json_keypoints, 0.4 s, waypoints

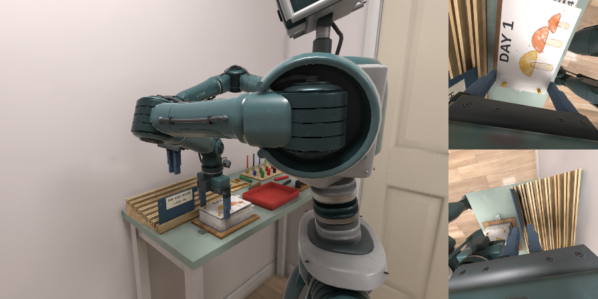R 456 -134 190, 0 -1 -100, 90 -44 1, 17. L 321 -138 64, -2 -3 -100, -87 50 0, 104. Base. Camera 62 627 452, 27 -93 -23, -96 -28 -1
{"right": {"points": [455.6, -133.7, 309.9, 439.5, -126.2, 189.7, 472.8, -142.4, 190.0]}, "left": {"points": [323.6, -134.6, 183.6, 267.4, -107.1, 63.8, 375.4, -168.8, 63.5]}, "base": [0.0, 0.0, 0.000]}

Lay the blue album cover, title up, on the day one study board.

{"right": {"points": [455.4, -133.8, 310.3, 439.4, -126.2, 190.2, 472.6, -142.4, 190.5]}, "left": {"points": [321.7, -138.7, 184.0, 265.2, -106.1, 64.1, 378.1, -170.5, 63.9]}, "base": [-0.2, 0.1, 0.000]}
